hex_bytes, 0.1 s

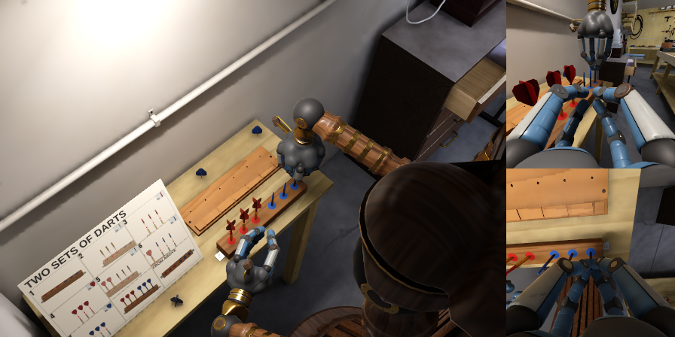R 174 1314 835, 0 100 0, 100 0 -8, 0, tips 0 -9 178, 10 0 179, 0 10 178, -8 0 179. L 77 1322 630, 35 2 94, 67 -71 -23, 18, tips 0 19 179, 18 0 178, 0 -19 179, -19 0 179. Base. Camera 1431, 3 84 54, 100 -3 0

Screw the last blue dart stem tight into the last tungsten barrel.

7FF8017DA800800800FFA7F37CC8278597DA8338198668407A6819833800800800800800800E83800800800800800800800800800800800800800800800
